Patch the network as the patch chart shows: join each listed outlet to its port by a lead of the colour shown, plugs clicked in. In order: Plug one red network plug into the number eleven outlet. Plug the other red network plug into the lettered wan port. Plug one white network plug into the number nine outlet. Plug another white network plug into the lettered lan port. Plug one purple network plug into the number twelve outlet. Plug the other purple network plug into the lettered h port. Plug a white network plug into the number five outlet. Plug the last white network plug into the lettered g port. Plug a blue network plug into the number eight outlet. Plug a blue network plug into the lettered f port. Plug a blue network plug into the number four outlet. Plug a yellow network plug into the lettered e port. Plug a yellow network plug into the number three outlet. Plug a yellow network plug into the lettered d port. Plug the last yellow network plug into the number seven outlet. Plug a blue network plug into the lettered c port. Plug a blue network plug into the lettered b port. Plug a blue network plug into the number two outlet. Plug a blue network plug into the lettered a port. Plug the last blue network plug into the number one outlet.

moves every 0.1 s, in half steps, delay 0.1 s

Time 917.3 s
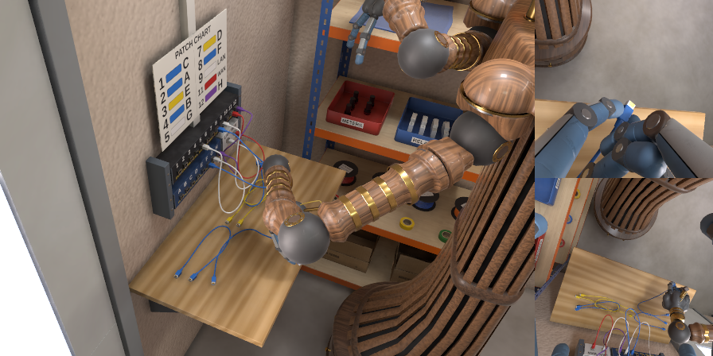C541 R594664586514597480429495430195t500382675i618500675m500625671r375500671e593623500 L536787490526587457545450426000t500479647i514500682m500525604r486501682e530691423

L493460513502536500500e480464520
L491462513500534502500e480464522
L491464513500534500500
L489464511500536500500
L489466511500536500500
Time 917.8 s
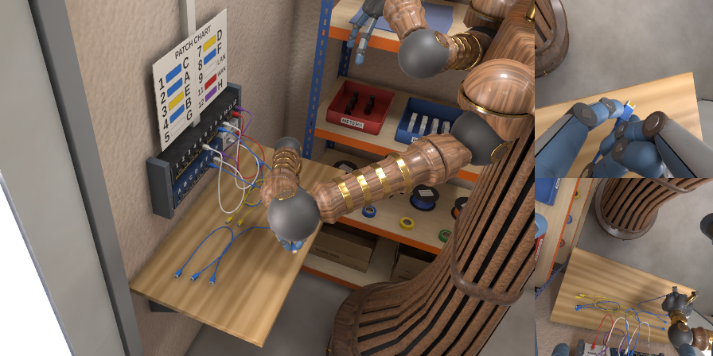C541 R594664586514597480429495430195t500382675i618500675m500625671r375500671e594623500 L532777493510587453517452414000t500479646i514500682m500524605r486501682e524681429

L489468511500536500500
L489470509500536500500
L489470509500536500500
L489470509500536500500e489458515
L489470511500536502500
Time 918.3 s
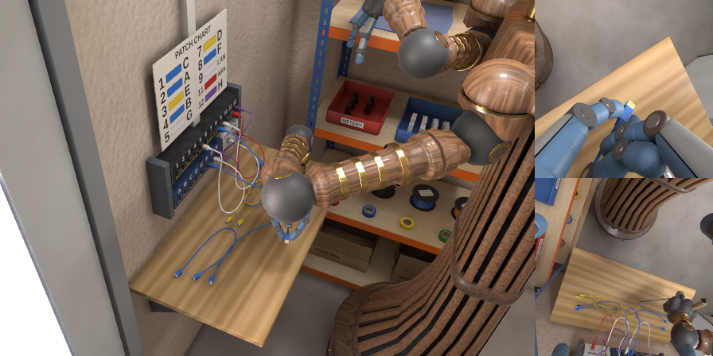C541 R594664586514597480429495430195t500382675i618500675m500625671r375500671e594623500 L528769495494588452489452413000t500479647i514500682m500525604r486501682e520671433

L489468509498536502500
L489468509500534500500
L489468509500534500500
L487468507500536500500
L489468509500536500500
